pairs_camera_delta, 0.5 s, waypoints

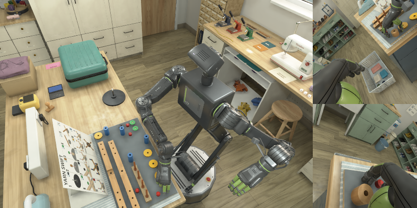R 54 437 1140, 0 69 73, -8 72 -69, 58, tips 15 11 124, 24 83 125, 6 84 125, -10 40 66, -22 39 60. L 390 361 963, 0 69 72, 92 -29 28, 96, tips 15 12 123, 21 -106 124, 4 -106 125, -13 -107 122, -28 -104 102. Base. Camera 1150, 0 -69 -72

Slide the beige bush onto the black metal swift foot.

R: position x=+3 y=-1 z=+3 rotation rx=+0.2 ry=+0.0 rz=+0.0 grip=-42 thumb thumb_x=+0 thumb_y=+19 thumb_z=+0 index index_x=+0 index_y=-19 index_z=+0 middle middle_x=+0 middle_y=-20 middle_z=+0 ring ring_x=+0 ring_y=+1 ring_z=-1 little little_x=+1 little_y=+0 little_z=+0 | L: position x=+0 y=+0 z=+0 | base forward=+0 left=+0 turn_left=+0.0
